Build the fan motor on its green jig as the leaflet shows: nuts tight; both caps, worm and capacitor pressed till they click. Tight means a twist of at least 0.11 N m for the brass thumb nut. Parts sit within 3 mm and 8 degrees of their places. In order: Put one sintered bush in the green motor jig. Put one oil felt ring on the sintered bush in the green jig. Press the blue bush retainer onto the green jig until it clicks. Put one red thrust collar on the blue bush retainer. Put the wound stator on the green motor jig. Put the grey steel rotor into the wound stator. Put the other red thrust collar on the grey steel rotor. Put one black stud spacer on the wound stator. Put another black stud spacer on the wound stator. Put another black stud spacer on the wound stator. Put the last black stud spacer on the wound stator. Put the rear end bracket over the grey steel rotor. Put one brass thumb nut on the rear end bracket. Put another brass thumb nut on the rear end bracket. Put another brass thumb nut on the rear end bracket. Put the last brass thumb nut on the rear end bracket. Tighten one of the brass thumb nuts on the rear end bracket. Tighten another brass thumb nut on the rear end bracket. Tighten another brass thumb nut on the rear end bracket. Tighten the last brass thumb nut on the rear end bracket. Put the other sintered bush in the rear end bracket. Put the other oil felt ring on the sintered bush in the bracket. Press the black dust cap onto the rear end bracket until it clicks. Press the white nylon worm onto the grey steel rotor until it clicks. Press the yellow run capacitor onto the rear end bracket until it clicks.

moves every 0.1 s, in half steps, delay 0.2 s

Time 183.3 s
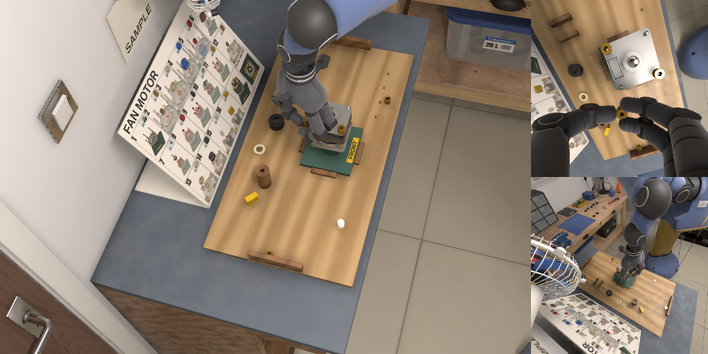C560 R495791441498600499572501431002t500485658i515510660m485510660e598684482

R510510508e497496496
hold
hold
hold
R504502497e495500497
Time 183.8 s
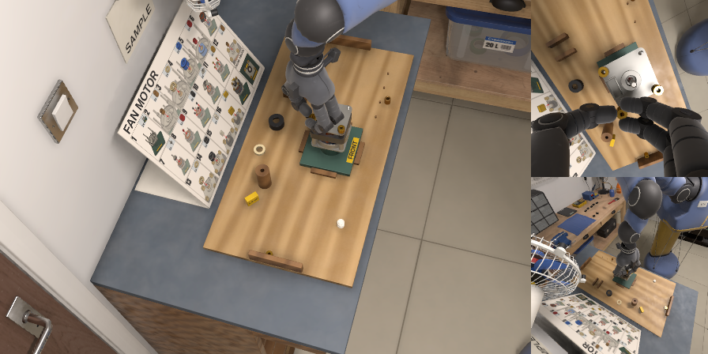C560 R498793445499600500568500426002t500485658i515510660m485510660e600682482

R506510497e495494493
R504514499e494492491
R502510500e494492491
R502508500e493500495
R504506499e494506501
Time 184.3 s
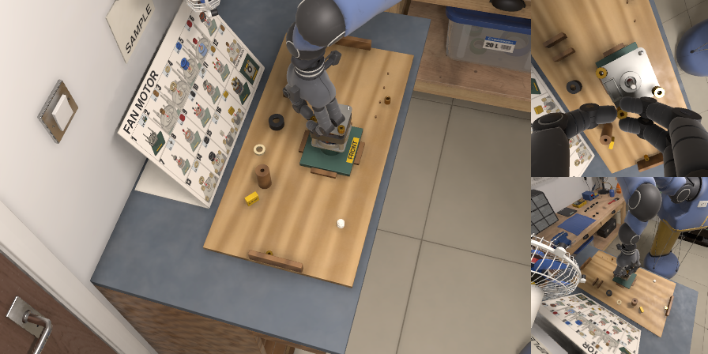C560 R498796445500600500568500427002t500485658i515510660m485510660e599679480

hold
hold
hold
Ri500499500m500499500
Rt500499500i500503500m500503500
